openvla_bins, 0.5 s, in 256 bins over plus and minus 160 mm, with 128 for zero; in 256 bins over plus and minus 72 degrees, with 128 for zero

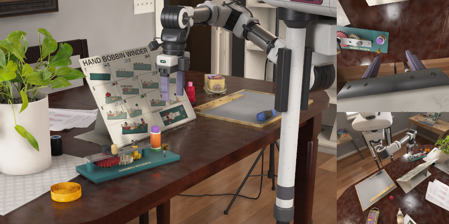R 13 -52 1644, -1 96 29, 53 -23 81, 70. Base. Camera 583, -1 -96 -27

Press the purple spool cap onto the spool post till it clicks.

137 117 129 128 128 128 163 128 128 128
